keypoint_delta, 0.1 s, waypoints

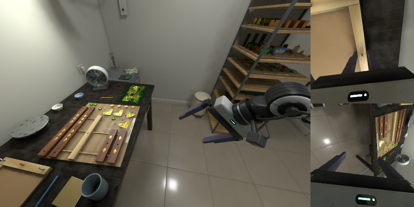R 158 350 253, -46 83 32, -71 -56 43, 128. L -806 570 43, 0 100 0, -98 0 18, 41. Base. Camera 597, 0 65 76, 100 0 0

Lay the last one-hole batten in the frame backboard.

R500499500 L503475502500500499500500499 B500500500
